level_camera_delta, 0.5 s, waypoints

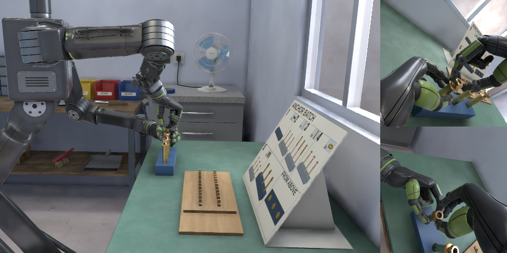R -76 321 1346, -1 100 -1, 73 2 68, 11, tips 15 31 124, 24 61 126, 6 54 125, -10 43 56, -22 41 51. L -76 361 1354, 10 15 -98, -99 0 -10, 20, tips 15 -28 125, 24 -63 126, 6 -63 126, -10 -40 66, -21 -39 60. Base. Camera 441, 0 23 97, 100 -2 0

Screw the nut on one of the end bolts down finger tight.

R500501500500500500520t500493500i499509499m500516500r500498506l500498505 L500500500500500500480t500488497i499509498m500507498r500500500l500500499 B500500500
